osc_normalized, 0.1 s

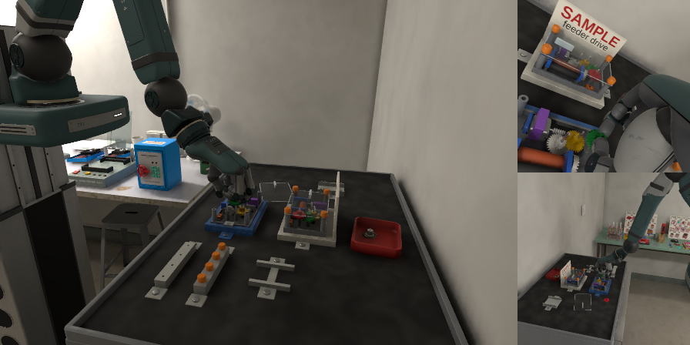R 539 -105 46, 12 7 -99, 92 -38 8, 0, tips 18 36 106, 19 55 108, 7 44 63. Base. Camera 711 -655 315, -21 92 -33, 97 23 1

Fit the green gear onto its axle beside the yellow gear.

[-0.001, 0.001, -0.008, 0.000, 0.000, 0.000, 1.00, 0.000, 0.000, 0.000, 0.000, 0.000, 0.000, 0.000, 0.000, 0.000, 0.000, 0.000, 0.000]
